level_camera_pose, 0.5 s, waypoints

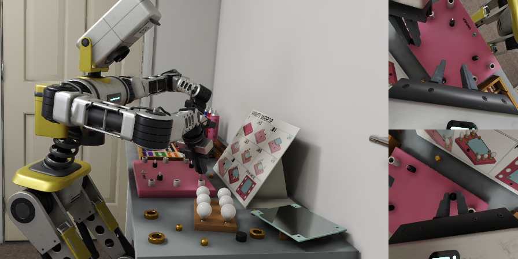R 53 360 1230, 27 88 40, 83 0 -56, 16. L -19 309 1340, -27 88 -39, -83 0 56, 36. Base. Camera 430, 2 18 98, 100 -8 0
R513590557527588540583500444016 L495577585473588461417500556036 B500500500

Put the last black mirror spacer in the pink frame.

R513596557527588540583500444011
